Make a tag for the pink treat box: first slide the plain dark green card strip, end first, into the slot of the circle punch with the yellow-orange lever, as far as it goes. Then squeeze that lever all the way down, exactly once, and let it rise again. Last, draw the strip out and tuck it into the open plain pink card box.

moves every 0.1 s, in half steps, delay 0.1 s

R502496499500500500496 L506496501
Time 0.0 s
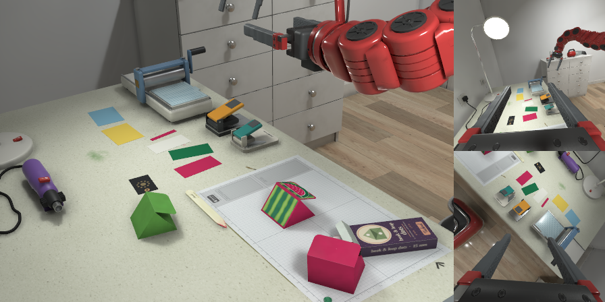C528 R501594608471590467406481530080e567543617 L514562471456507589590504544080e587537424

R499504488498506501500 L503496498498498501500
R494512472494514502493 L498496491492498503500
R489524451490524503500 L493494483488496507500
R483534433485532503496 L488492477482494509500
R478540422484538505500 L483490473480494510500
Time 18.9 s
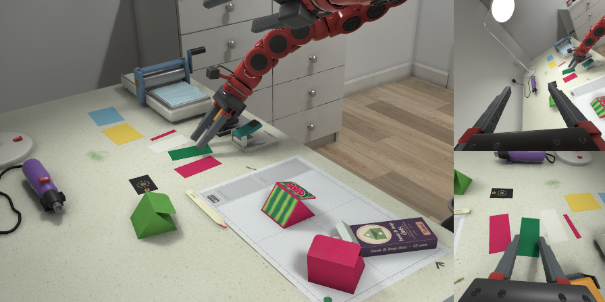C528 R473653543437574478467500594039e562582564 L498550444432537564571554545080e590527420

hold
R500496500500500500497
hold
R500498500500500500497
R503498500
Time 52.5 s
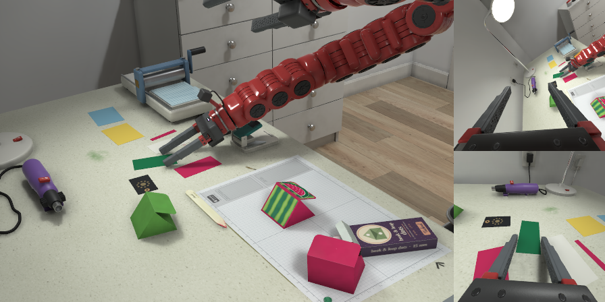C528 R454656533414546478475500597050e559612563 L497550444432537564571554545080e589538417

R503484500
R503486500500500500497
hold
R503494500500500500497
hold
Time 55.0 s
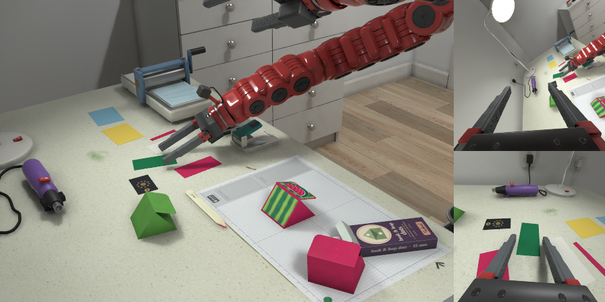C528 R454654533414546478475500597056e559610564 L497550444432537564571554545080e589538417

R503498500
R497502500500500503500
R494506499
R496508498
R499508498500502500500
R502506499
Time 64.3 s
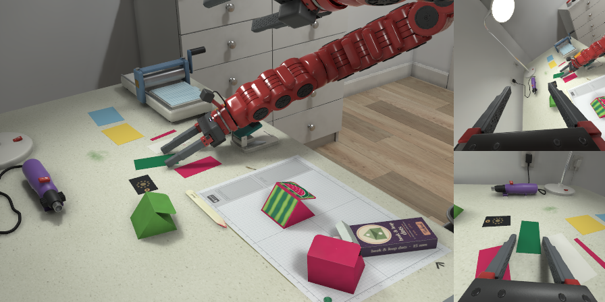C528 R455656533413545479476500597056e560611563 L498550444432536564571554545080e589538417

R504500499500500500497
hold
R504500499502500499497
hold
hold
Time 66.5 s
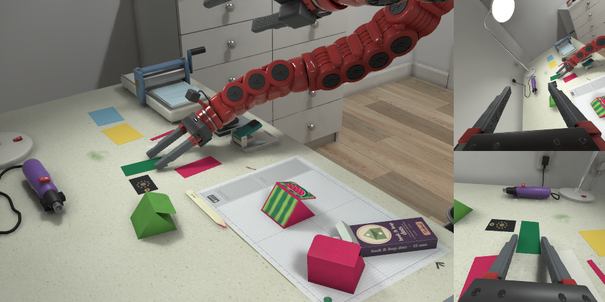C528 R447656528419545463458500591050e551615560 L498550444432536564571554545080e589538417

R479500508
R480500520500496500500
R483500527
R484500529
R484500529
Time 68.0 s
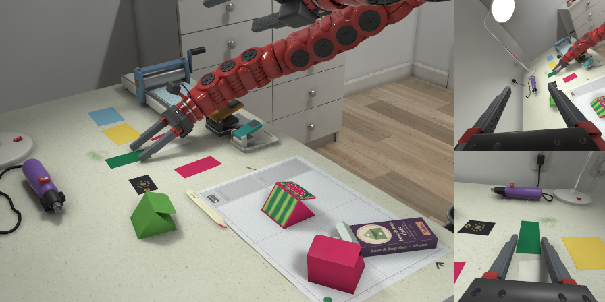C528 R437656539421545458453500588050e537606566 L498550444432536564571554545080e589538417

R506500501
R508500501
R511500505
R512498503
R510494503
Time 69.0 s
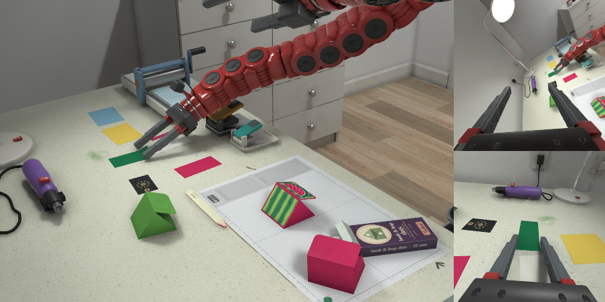C528 R440656540421546458453500588048e542609567 L497550444432537564571554545080e589538417

R527502513
R516504505498498501497
R507502502
R506502501500500500497
R503502500500500500500
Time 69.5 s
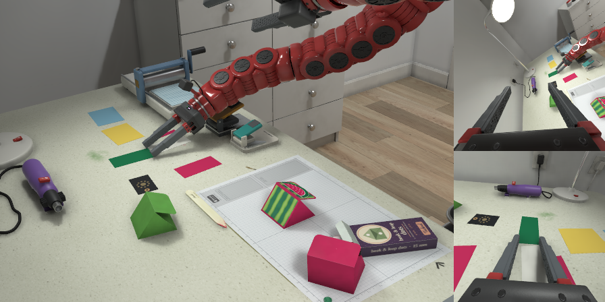C528 R444656543421545458453500588042e546612570 L498550444432537564571554545080e589538417

R502502499500500500497
hold
R503502500502500499497
hold
R504502499502500499497
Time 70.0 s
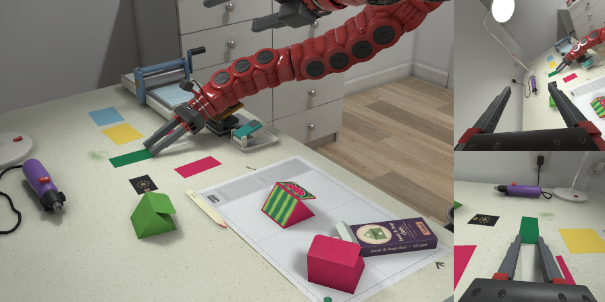C528 R444656543421545458453500588033e546612570 L498550444432537564571554545080e589538417

hold
R502502499500500500497
hold
R503502500500500500497
R503498500
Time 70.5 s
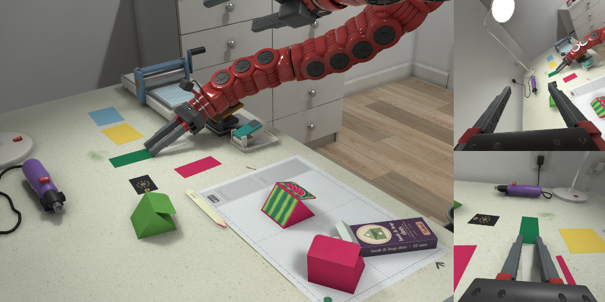C528 R444656542421545458453500588027e547612569 L498550444432536564571554545080e589538417

R503498500500500500497
hold
R500498500500500500497
hold
R503498500500500500497
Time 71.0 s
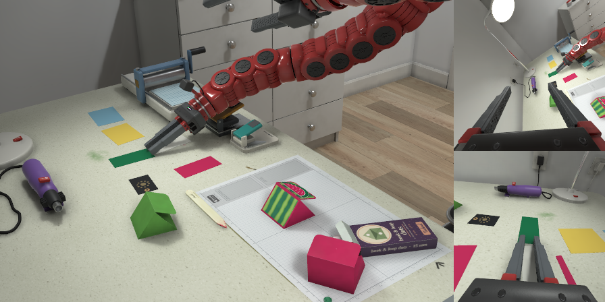C528 R444656542421545458453500588018e547612570 L497550444432537564571554545080e589538417

R503498500
R503498500500500500497
hold
R502498499500500500497
hold
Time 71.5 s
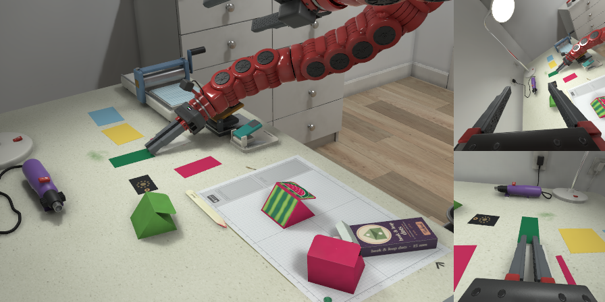C528 R444656543421545458453500588012e547612570 L498550444432537564571554545080e589538417

R502498499500500500497
hold
R500498500502500499500
R498494497502500496500
R492490493504500495500
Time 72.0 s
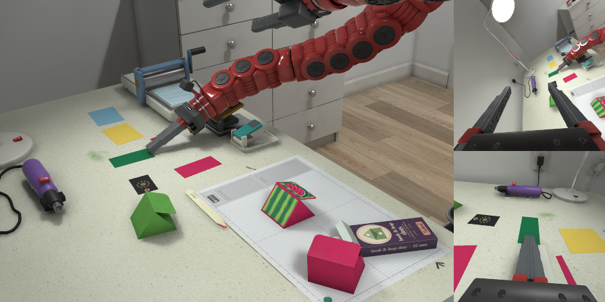C528 R444656542421545458453500588000e547612570 L498550444432537564571554545080e589538417

hold
R495490496502500499540
R499494498500500500540
R502494499500500500540
R502496499500500500540
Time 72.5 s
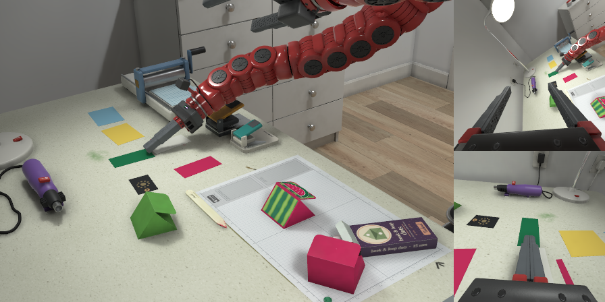C528 R443655542422547459453500588005e545610569 L497550444432537564571554545080e589538417

R502496499500500500536
hold
hold
hold
hold
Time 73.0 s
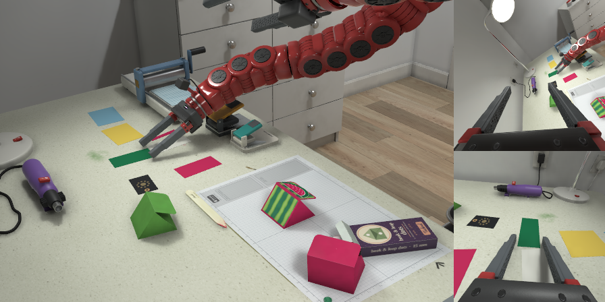C528 R443655541422547459453500588056e545610568 L497550444432537564571554545080e589538417

R499498498
R496500495
R495502496
R499504498
R501506502
R502506503
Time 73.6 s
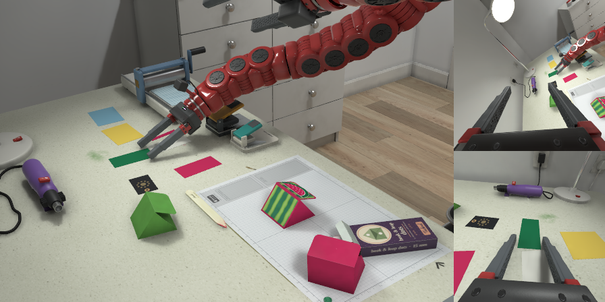C528 R442656541422547459453500588056e544610568 L497550444432537564571554545080e589538417

hold
hold
R503502500
hold
hold
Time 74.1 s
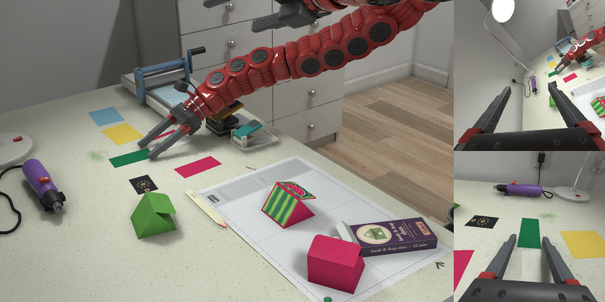C528 R442656541422547458453500588056e543610568 L498550444432536564571554545080e589538417

R503502500502500499497
hold
hold
R501502502502500499497
hold
R502502503500500500497
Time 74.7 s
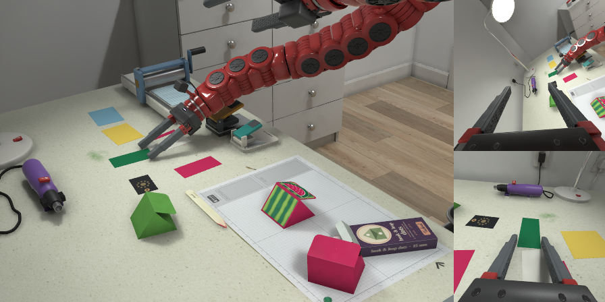C528 R442656541422547458453500588051e543609568 L498550444432536564571554545080e589538417

hold
hold
hold
hold
R503502500502494499500
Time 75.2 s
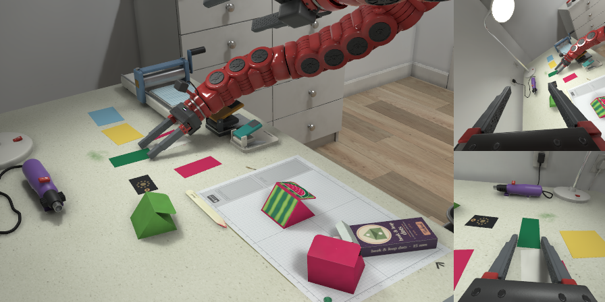C528 R442656541422547458453500588050e543610568 L498550444432537564571554545080e589538417

R501502502502488499500
R502502503502484499500
R502502503500482500500
R502502506502482499500
R504502505500484500500
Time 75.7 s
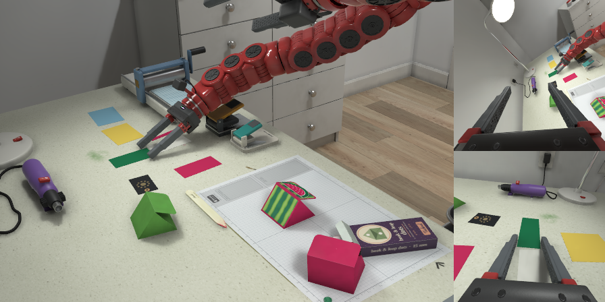C528 R442656542426547452446500584050e540607571 L498550444432536564571554545080e589538417

R504502502502488499500
hold
hold
hold
hold
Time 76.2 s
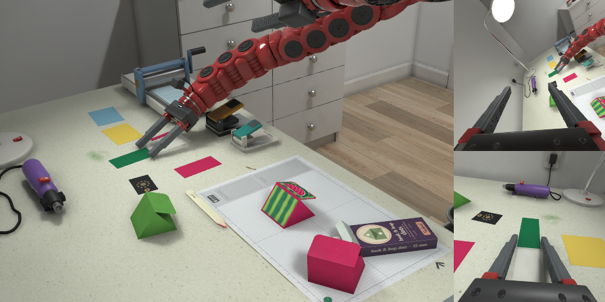C528 R441656542429547447440500580050e535602574 L497550444432537564571554545080e589538417

R507502502
hold
R508502504
hold
R506500501
R506498501
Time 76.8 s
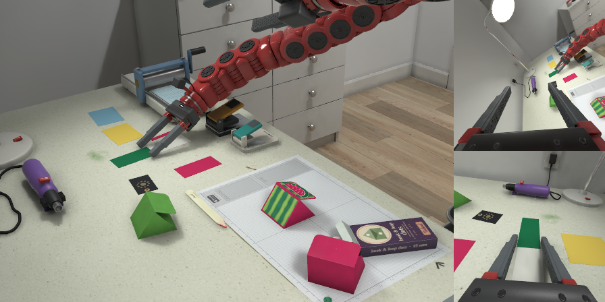C528 R442656543429547447440500580050e536603574 L498550444432537564571554545080e589538417

hold
R504496502
R505494504
R506494505
R509494506
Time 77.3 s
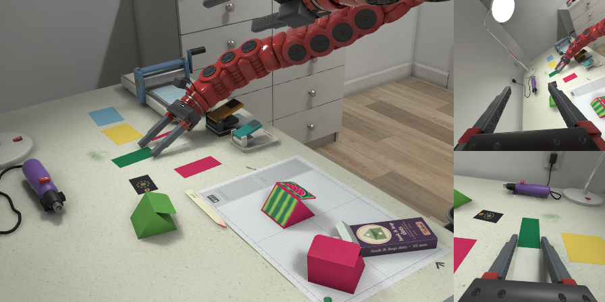C528 R443656543429547447440500580050e538604574 L497550444432537564571554545080e589538417

R515496507500500500497
R515496507
R515496507
hold
R505496504498500501497
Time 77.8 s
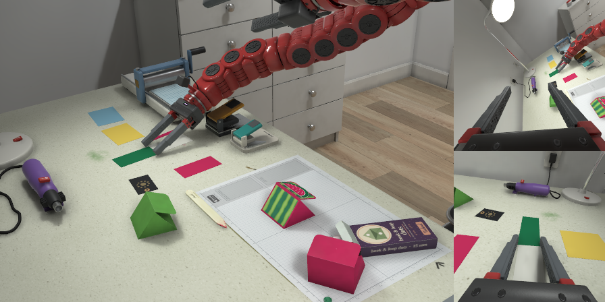C528 R445656544429548448441500580046e540606575 L497550444432537564571554545080e589538417

R503496500
R503496500500500500497
hold
R502496499500500500497
hold
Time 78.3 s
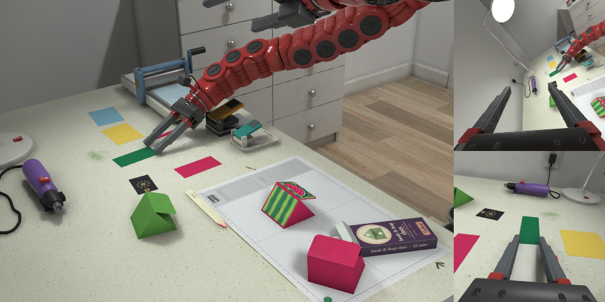C528 R445656545429547448441500580040e541607575 L497550444432537564571554545080e589538417

R502496499500500500497
hold
R503496500500500500497
hold
R503496500500500500497
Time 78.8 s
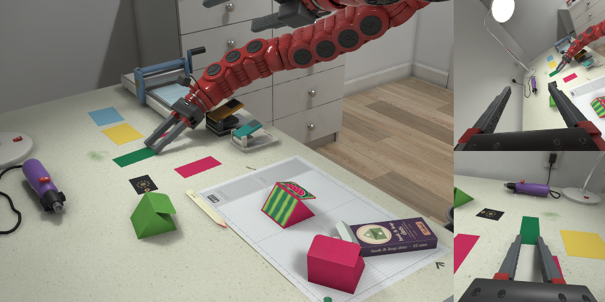C528 R445656544429548448441500580031e541607575 L497550444432537564571554545080e589538417

hold
R502496499500500500497
hold
R502496499500500500497
hold
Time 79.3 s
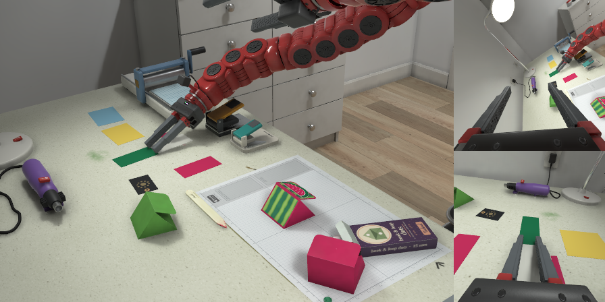C528 R445656544429548448441500580025e541607575 L497550444432537564571554545080e589538417

R503498500500500500497
hold
R503496500500500500497
hold
R503496500500500500497
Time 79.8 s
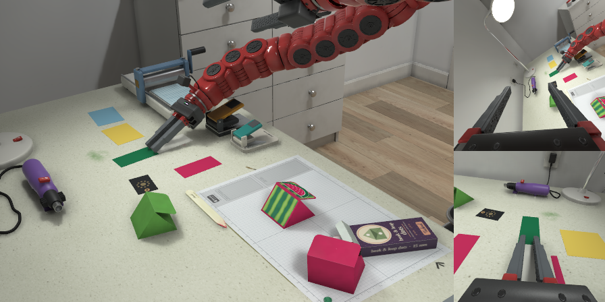C528 R445656544429548448441500580016e541607575 L497550444432537564571554545080e589538417

hold
R502496499498500501497
hold
R502496499501500502497
hold
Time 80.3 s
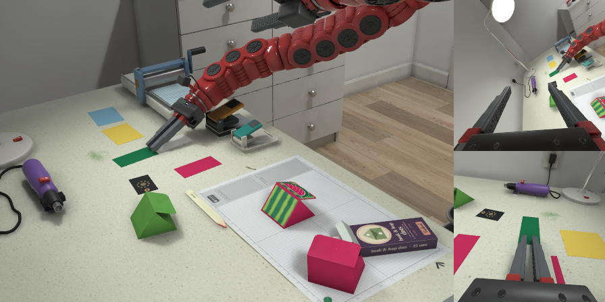C528 R445656544429547447441501580010e541607575 L497550444432537564571554545080e589538417

R502496499500500500497
R495492496500502500500
R490488493
hold
R496492495500500500540
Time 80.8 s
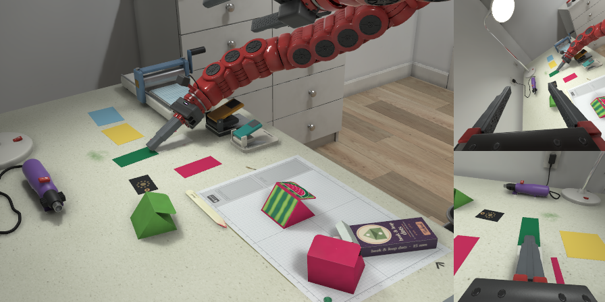C528 R444655544429547448441500581000e540606575 L497550444432537564571554545080e589538417

R502496499500500500540
R503496500500500500540
R503496500500500500540
R503496500500500500528
hold
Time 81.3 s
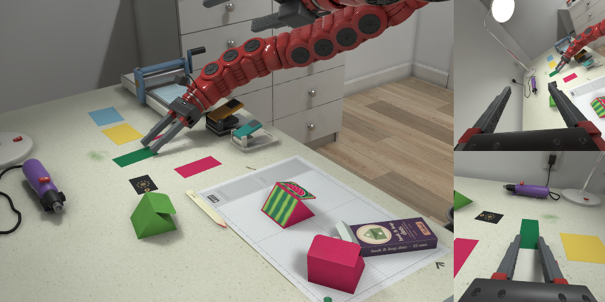C528 R443655543429547448441500581042e539605574 L497550444432537564571554545080e589538417

hold
hold
R498496497
R488498491
R481498484
hold
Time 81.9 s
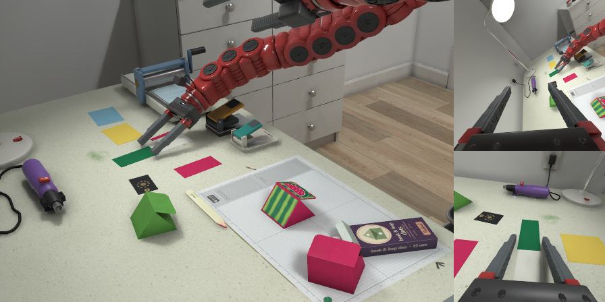C528 R442655543429547448441500581055e538605574 L497550444432537564571554545080e589538417

hold
hold
R502496499
hold
hold
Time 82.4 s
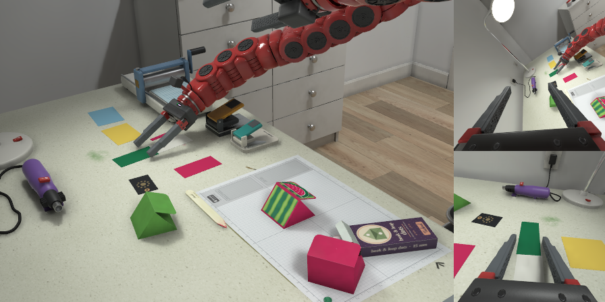C528 R441655541429547448441500581055e535602573 L497550444432537564571554545080e589538417

R500500500
R502504499
R502506499
R503508498
hold
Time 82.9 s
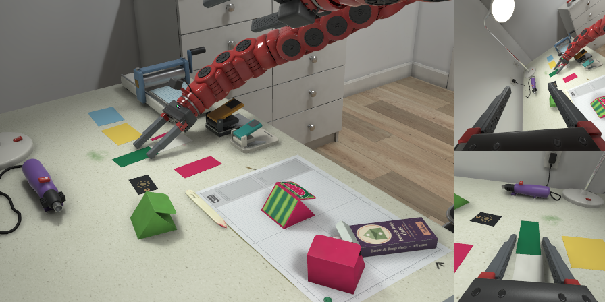C528 R440656541429547448441500581055e534601573 L497550444432537564571554545080e589538417

hold
R504502499500498500500
hold
hold
R504502499
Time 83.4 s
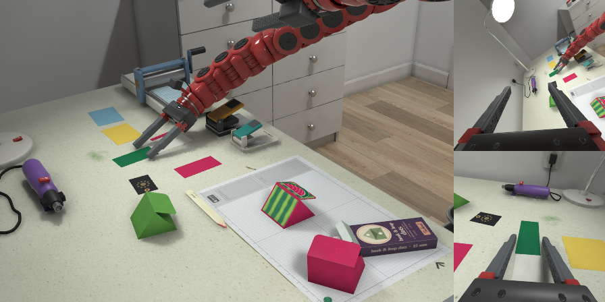C528 R440656541429547447441500580055e532598574 L498550444432536564571554545080e589538417

hold
hold
hold
hold
R503502498502500499497
hold
